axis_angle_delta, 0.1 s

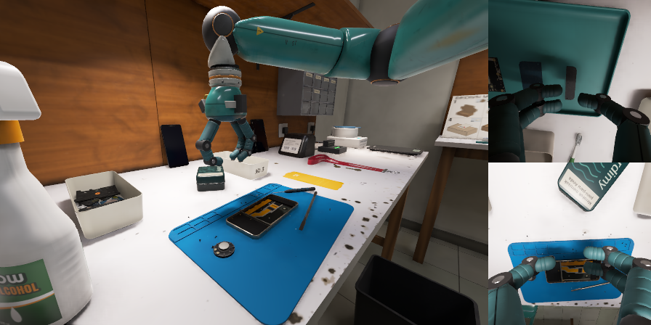R 488 -233 838, 1 -3 -100, 26 -97 3, 35, tips 0 -27 129, 12 26 130, -12 26 130. L 698 204 798, -1 2 -100, 16 -99 -2, 19, tips 0 19 129, 12 -17 130, -12 -17 130. Base. Head -34 14. Camera 169 -53 933, 80 -55 -25, -57 -82 0

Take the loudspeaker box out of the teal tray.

right position: 0.0 0.0 0.0; gripper: 3.5; thumb: 0.0 0.0 0.0; index: 0.0 0.1 0.0; middle: 0.0 0.1 0.0
left position: 0.2 0.1 -0.4; rotation: 0.22 -0.97 -0.01 0.3; gripper: 2.0; thumb: 0.0 0.0 0.0; index: 0.0 -0.1 0.0; middle: 0.0 -0.1 0.0
base: 0.0 0.0 0.0
